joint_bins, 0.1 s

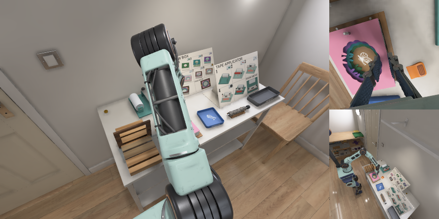R joints 8 52 -26 97 -147 -39 -143, 488 -237 67, 0 0 -100, 100 1 0, 21. Torso joints 429. Base. Head -29 46. Camera -9 96 767, 61 -33 -72, -48 -88 0

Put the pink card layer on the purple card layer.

128 128 128 128 128 128 128 63 128 128 128 128 128 128
